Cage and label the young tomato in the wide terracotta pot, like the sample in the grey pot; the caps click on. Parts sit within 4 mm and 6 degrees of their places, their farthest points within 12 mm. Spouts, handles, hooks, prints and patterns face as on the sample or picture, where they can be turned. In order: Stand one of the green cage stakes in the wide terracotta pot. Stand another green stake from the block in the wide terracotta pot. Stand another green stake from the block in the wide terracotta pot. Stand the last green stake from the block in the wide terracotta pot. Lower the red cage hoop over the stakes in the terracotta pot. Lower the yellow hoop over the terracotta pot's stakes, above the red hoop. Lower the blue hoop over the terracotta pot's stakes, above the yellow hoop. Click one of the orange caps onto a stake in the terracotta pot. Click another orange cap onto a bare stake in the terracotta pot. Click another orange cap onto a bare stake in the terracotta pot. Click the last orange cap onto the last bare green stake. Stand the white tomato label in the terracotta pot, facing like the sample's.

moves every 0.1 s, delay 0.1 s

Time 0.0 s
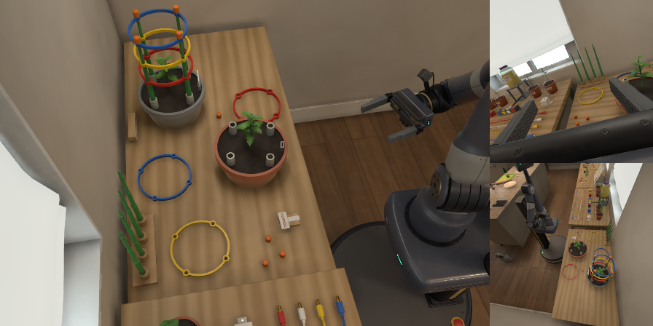C556 R575718423408507461462511592110e626641404

hold
R500498500
R500492500e500492500
R499485500e500484501
R499478500e500479499
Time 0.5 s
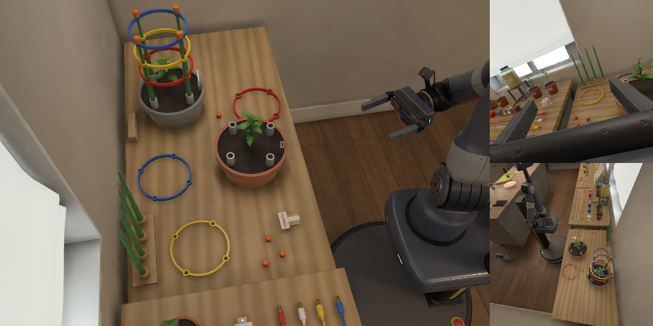C556 R575715423408507461462511592110e626640403

R500474500e499478493
R500476500e500479495
R500480500e500480500
R499481500e500480502
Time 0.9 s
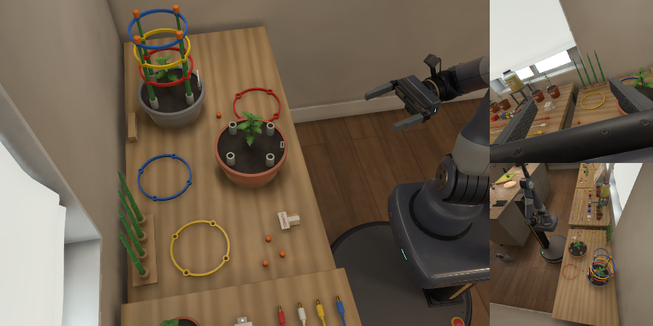C556 R575705423408507461462511592110e625630402

R500480500e500480500
R500480500e500480500
R500481500e500480502
R499480500e500479501
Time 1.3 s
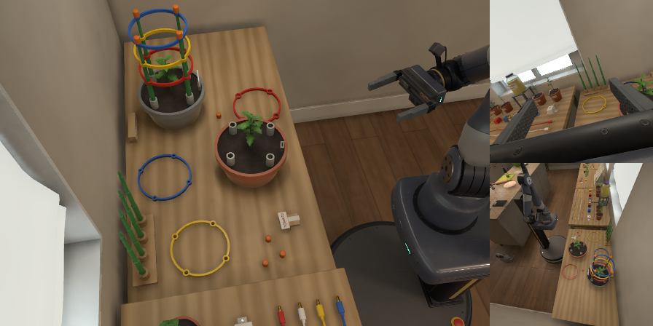C556 R575696423408507461462511592110e625622402

R499482500e500480503
R500487500e501482508
R500494500e501490507
hold
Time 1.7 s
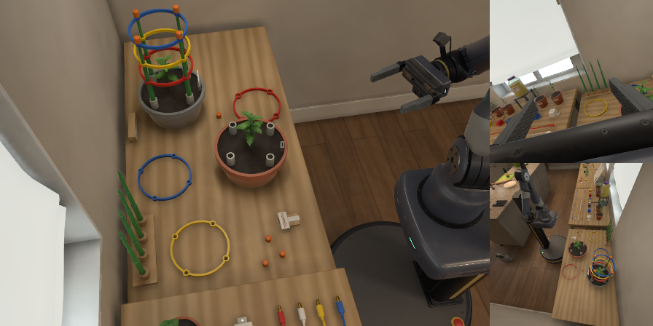C556 R575690424408507461462511592110e626613404

hold
hold
hold
hold
B502493501
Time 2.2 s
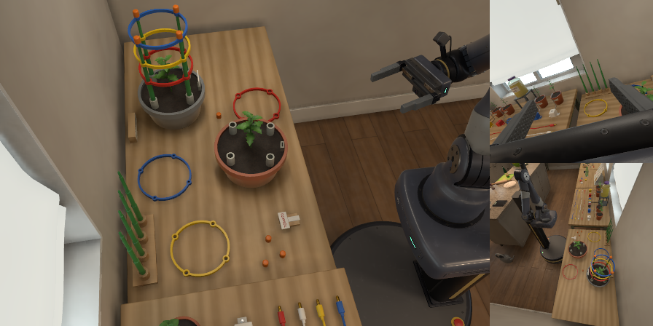C556 R575689423408507461462511592110e626612404

B505482502
B508469504
B511458506
B514450507
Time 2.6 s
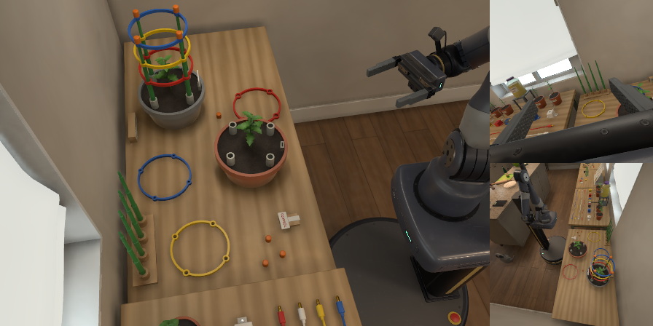C556 R573689429408507461461511592110e623612411

B516444507
B517440507
B516440508
B516442508
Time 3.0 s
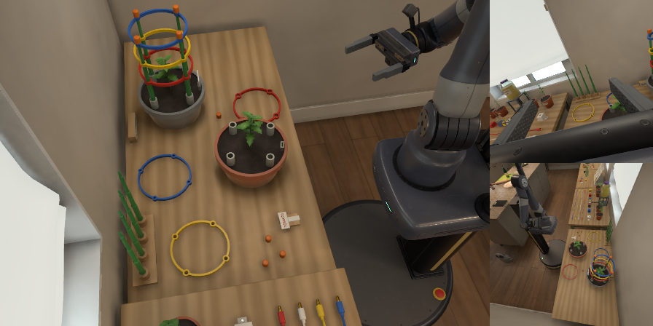C556 R562689451409507459459511591110e613612433

R500500499 B515447507
B512455506
B510465505
B507475503
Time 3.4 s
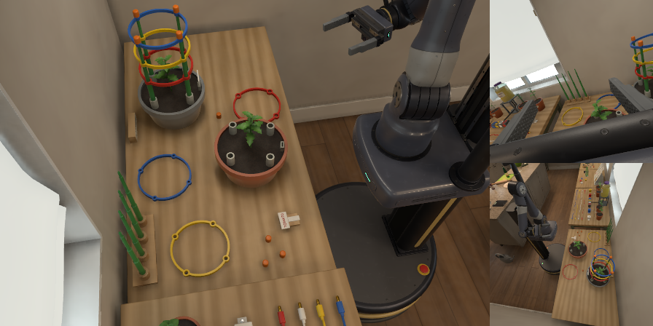C556 R551690472410507456457512590110e603612455

B503488501
hold
hold
hold
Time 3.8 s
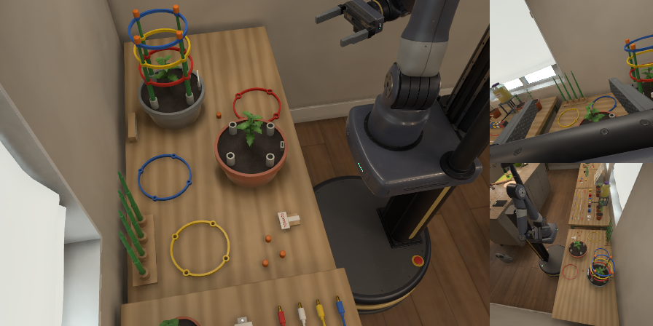C556 R548690478410507456457511589110e600612461

hold
hold
hold
R488503496501498498460
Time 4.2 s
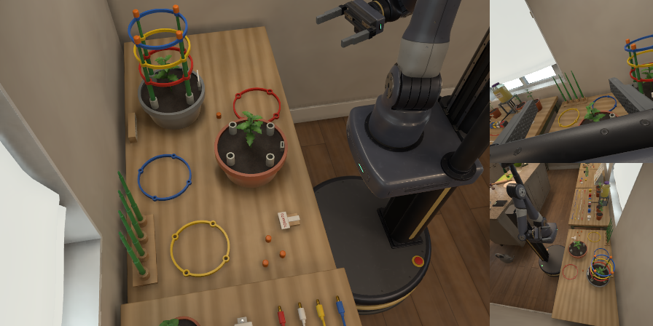C556 R549690478410507456457511590110e600612461

R475507492502496495460
R463511488503494492460
R457513486503492490460
R454514483503492490460
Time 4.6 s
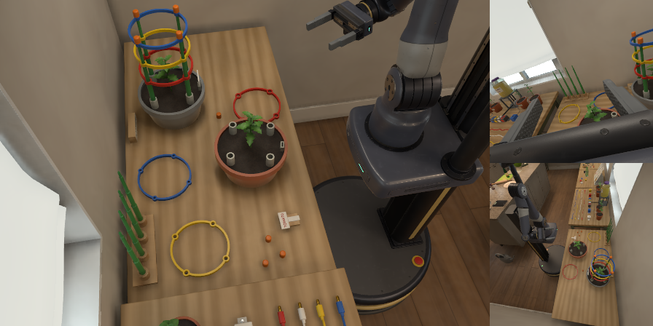C556 R539692475414514451453512587089e596612460

R453515481503492489460
R453515480503493489461
R453515479503494490500
R455515479504494490500
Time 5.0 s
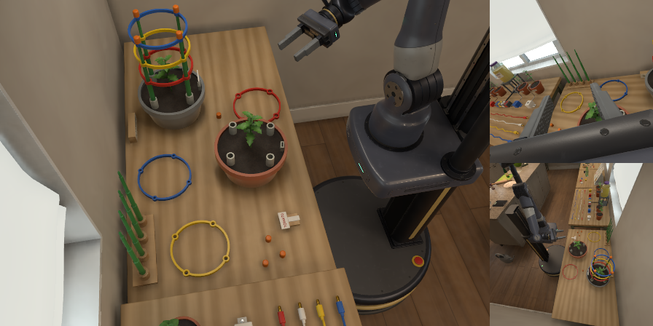C556 R519699466424530442444517581053e589613459

R456515479504494490500
R456515477504495491500
R456515476504496491500
R456515475505497491500
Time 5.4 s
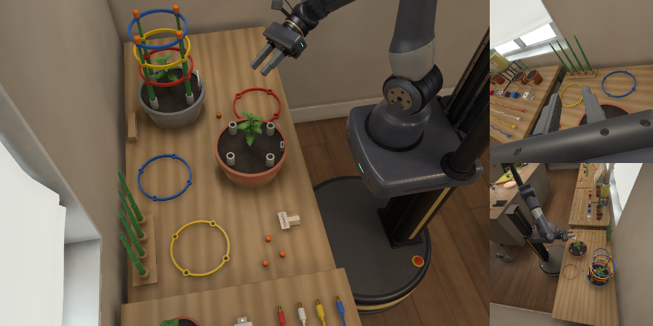C556 R500706457435543437439520577032e579614460

R457516475505497492500
R458516474505498493500
R459516474506499494500
R459516473507499495500
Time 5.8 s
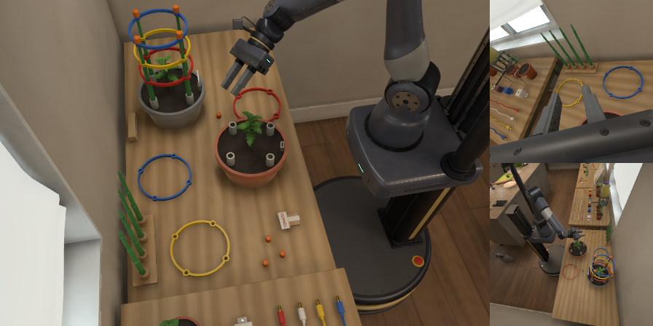C556 R482713445444555438438522575032e566618458

R459517473507499495500
R459517472506500496500
R459517472506501497500
R460516472507501499500
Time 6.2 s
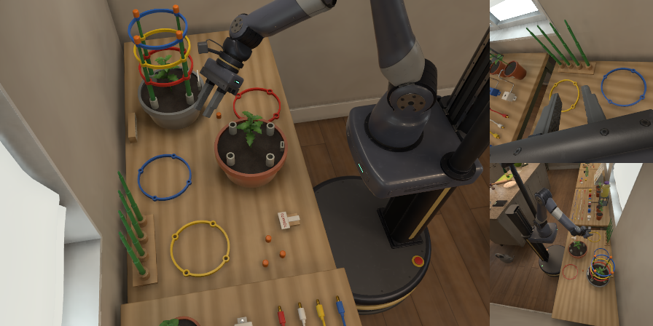C556 R464721433450565443438519576032e553623453

R460516472507501500500
R460517472506502500500
R461517472506502501500
R461516471506502502500
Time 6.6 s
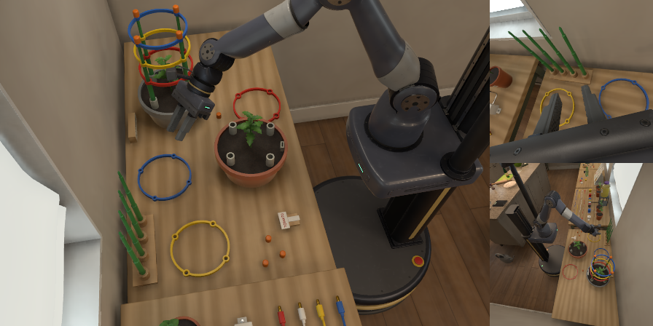C556 R447728421450571451440513579032e541632446

R461516472506503503500
R462518473505503504500
R465518475504502504500
R474515481
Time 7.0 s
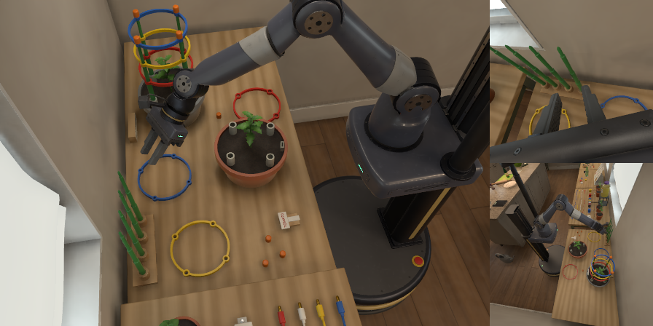C556 R430736408446574459442503581032e529643438

R483511487501501502500
R492506495
hold
hold
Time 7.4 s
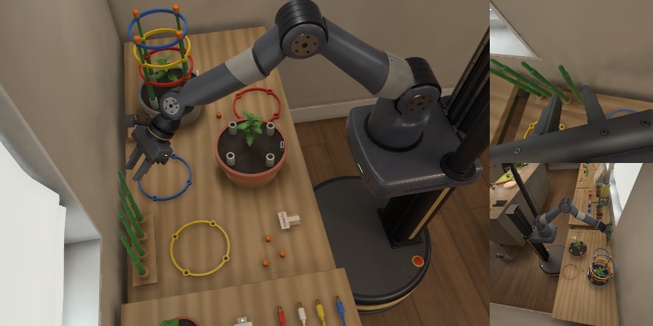C556 R421741401444573461443500582032e524651434

hold
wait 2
R501498501
hold
hold
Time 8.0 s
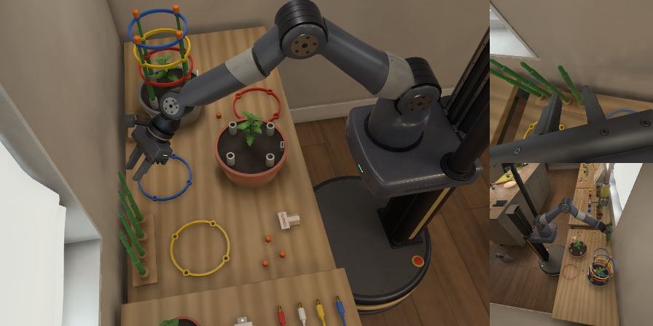C556 R421741402444573461443500582032e524651434

hold
R495504496
R488509491
R485511489
R486510490
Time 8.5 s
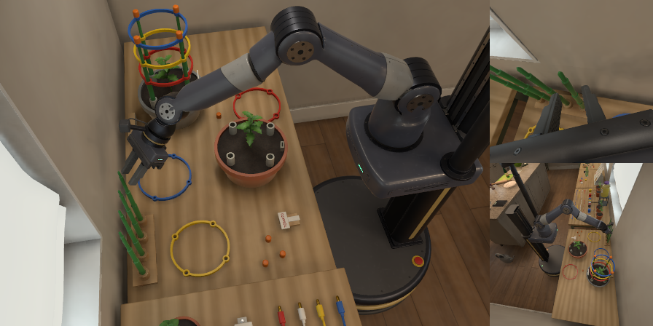C556 R418744399444573461443500582032e522654433

R488508491
R490506493
R495503496
hold
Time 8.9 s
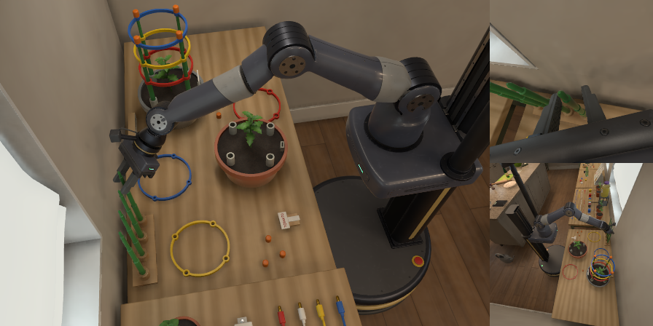C556 R413748395444573461443500582032e518661431

hold
R501499501500500500468
hold
hold
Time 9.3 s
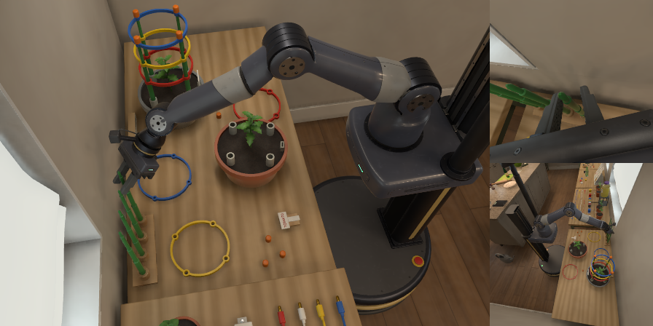C556 R412748395444573461443500582024e518662430

hold
hold
hold
R501497500
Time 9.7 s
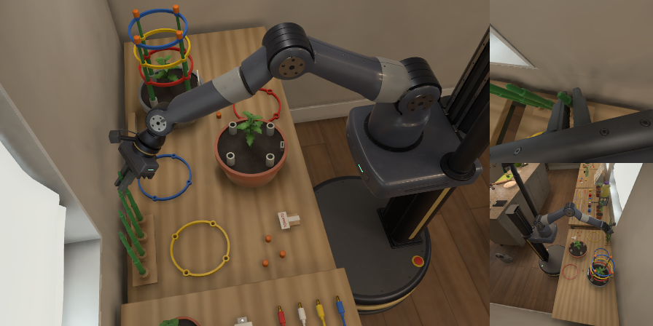C556 R412748395444573461443500582008e518662430

R501488500
R501476501
R501467501
R501464501
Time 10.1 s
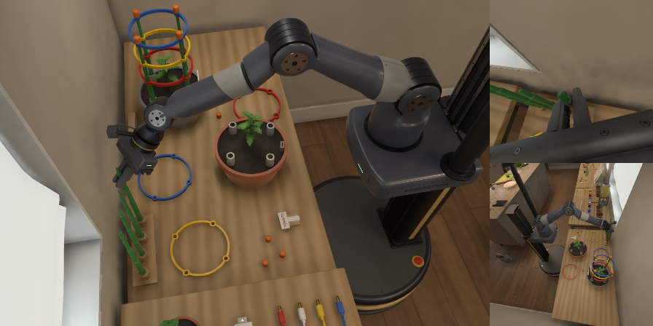C556 R412741395444573461443500582008e519659430

R501467500
R501476501
R501487501
hold
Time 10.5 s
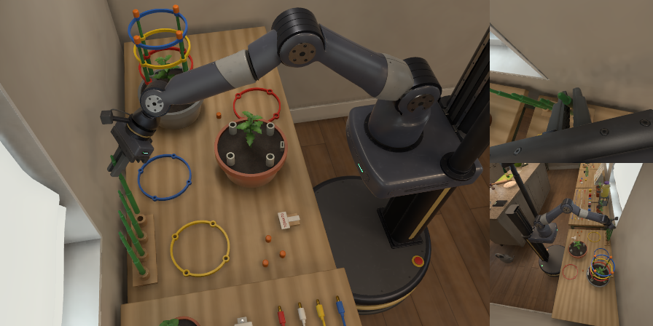C556 R412729395444573461443500582008e522653431

hold
hold
R510492505
R520485509500501500500
R529476514
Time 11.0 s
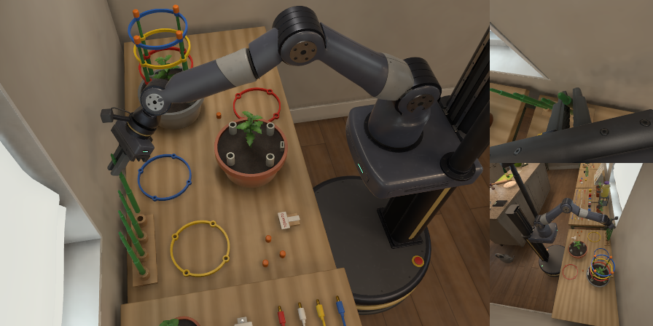C556 R415727397444573461443500582008e526648432

R535473517500501500500
R538469518
R538468519500501500500
R538470519
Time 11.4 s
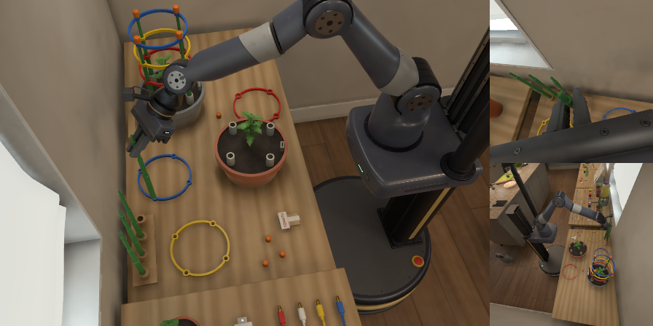C556 R428717403443573462444500583008e536636435

R540473519500501499500
R543476521500502499500
R545481522500502500500
R547487523500502500500
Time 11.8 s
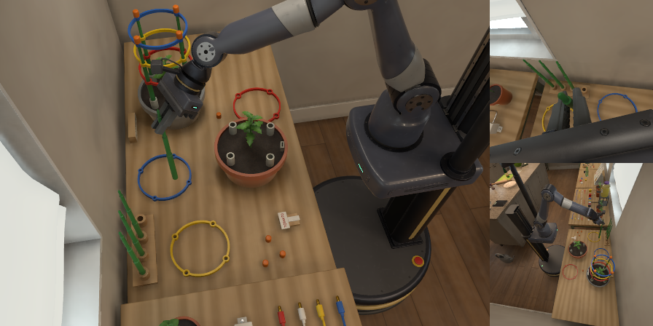C556 R445705411442573463446500584008e553623439

R547493523500502500500
R547498523500503500500
R547501523500503500500
R544504522500502499500
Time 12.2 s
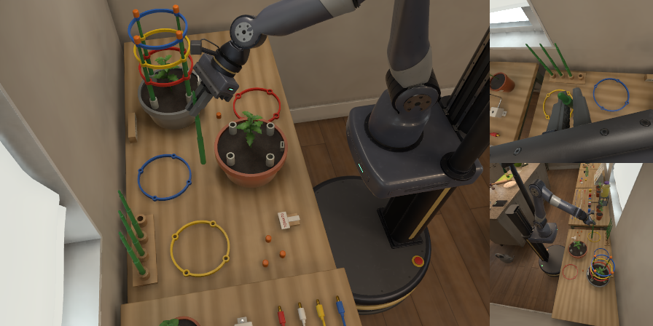C556 R465702421440572465449500586008e572615442

R539507520500502499500
R529509515
R519509509
R509511504
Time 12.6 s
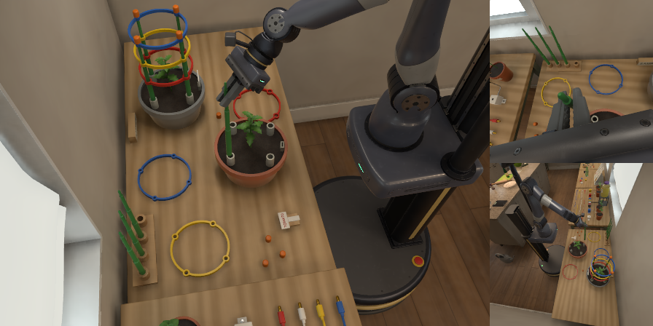C556 R481704430440572467452500588008e585612444

R502512502
R500509501
hold
hold
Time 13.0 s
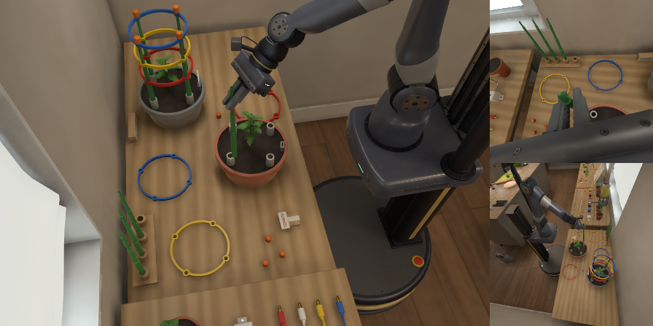C556 R484709431440573467452500588008e583612444

hold
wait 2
R499499499
hold
hold
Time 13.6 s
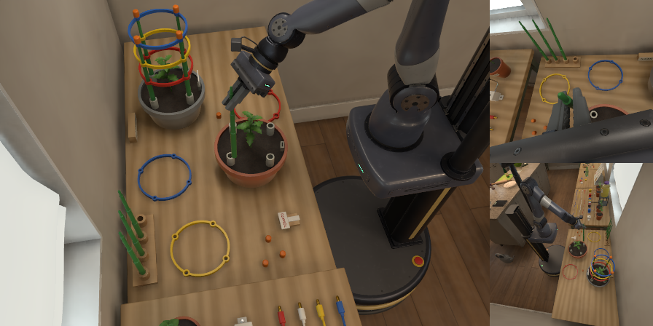C556 R483709430440573467452500588008e583612444

hold
R496506509
R492512516
R492515515
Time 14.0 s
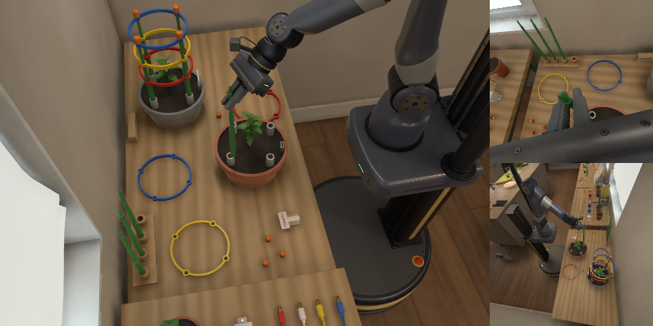C556 R482710433440573467452500588008e582612444

R495514510
R498511505
R500510502
R500511500
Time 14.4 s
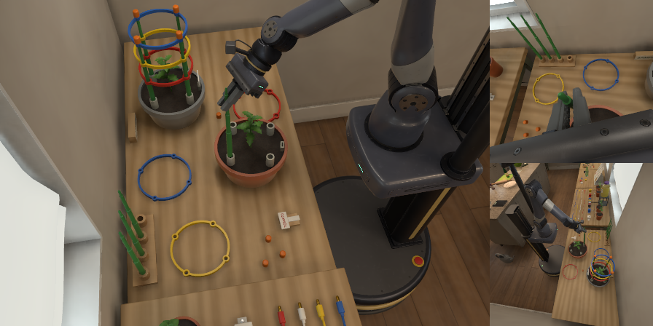C556 R480716436440573467452500588008e575614446

R500513500
R500512500
hold
hold
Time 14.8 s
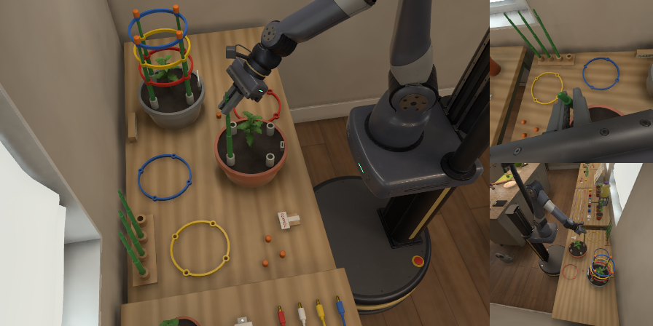C556 R480719436440573467452500588008e572615447

hold
R500510500
R500518500
R500522500
R500520499
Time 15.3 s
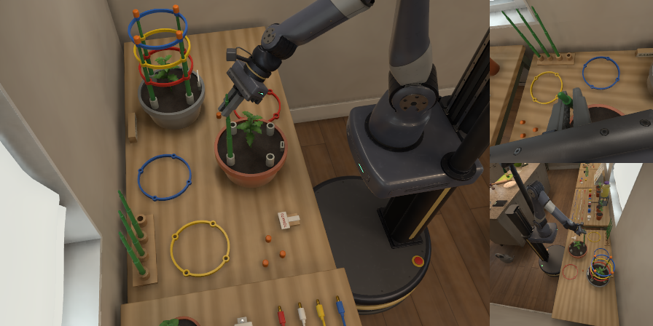C556 R480722436440573467452500588008e569615447

R500513499
R501508500
hold
hold
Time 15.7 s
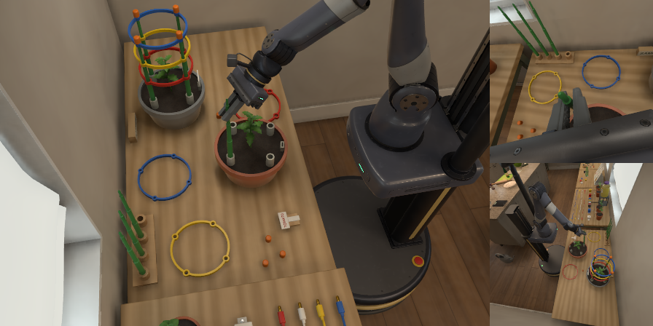C556 R480726436439572467452500588008e567616448

R500504499
R500501499501500499510
hold
R500499500500500500500
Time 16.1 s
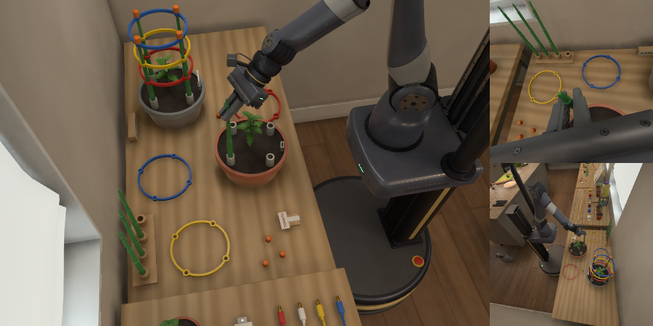C556 R480726436440572467452500588012e567617448

hold
R502498502500500500514
R511495506
R520490510
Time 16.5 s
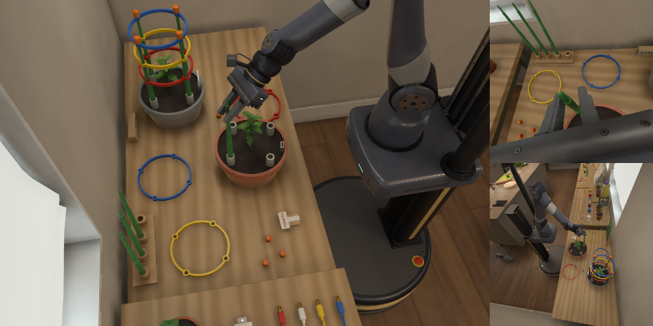C556 R480726436440573467452500588027e567616448

R525484512
R522478512
R513468507
R501461500500499500500
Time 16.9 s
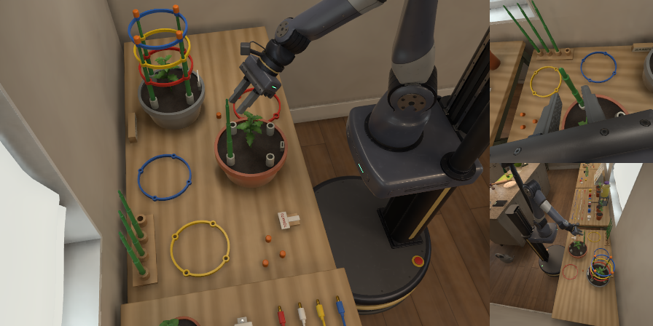C556 R489719441439572467452500588032e579613447

R487461491500498500500
R475466483500498499500
R465482475500498499500
R460499470500497500500
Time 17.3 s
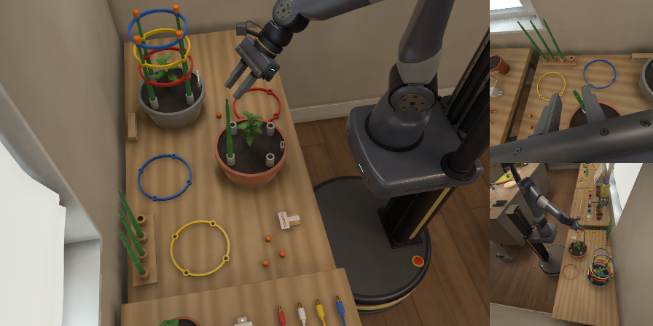C556 R485703438440573466450500587032e587611445

R460513469500496501500
R462521470500496501500
R464526471499497500500
R464529471499497500500
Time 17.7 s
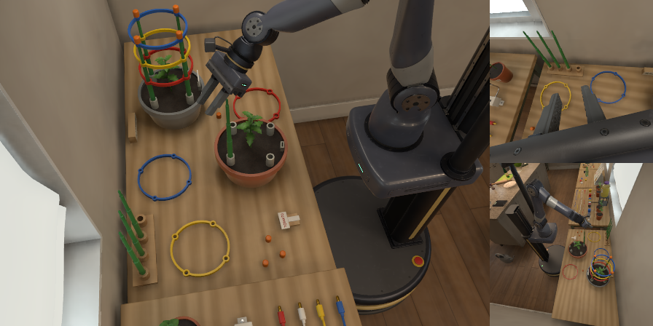C556 R468707425442573463446499584032e571615444

R465529471500497501500
R466529472500497501500
R465528472
R463527471500498500500
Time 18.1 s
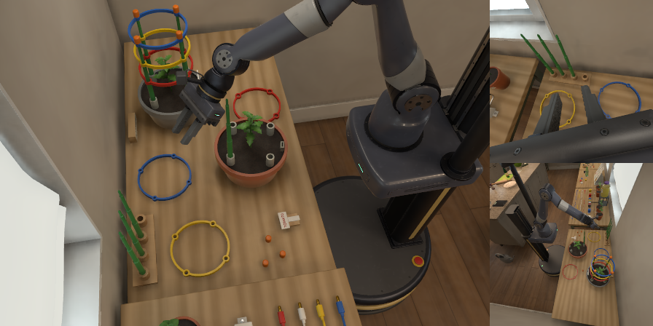C556 R453719412444573460442500581032e552624440

R464525471500497500500
R464524472
R465524473499498501500
R467523475
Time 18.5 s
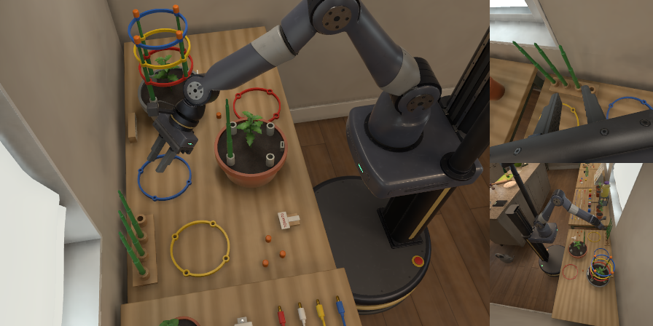C556 R436730399446573459439500579032e535637433

R474518481500499501500
R483512487
R492506494
R498502499
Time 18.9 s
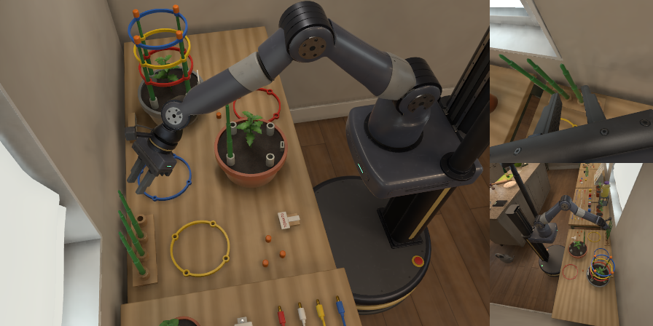C556 R425739389446573457437500578032e526649429

hold
hold
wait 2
R501499502
hold
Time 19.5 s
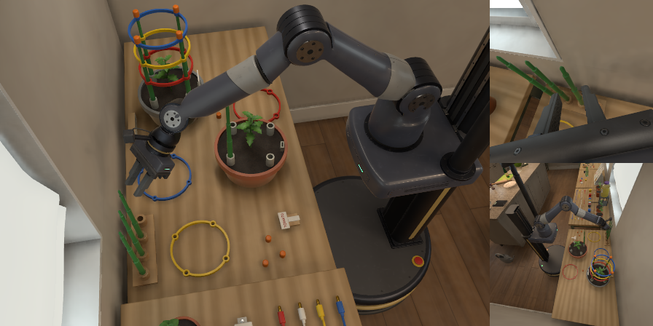C556 R424739389446573457438500578032e525650428

hold
hold
R495506495
R489513489
R485516486
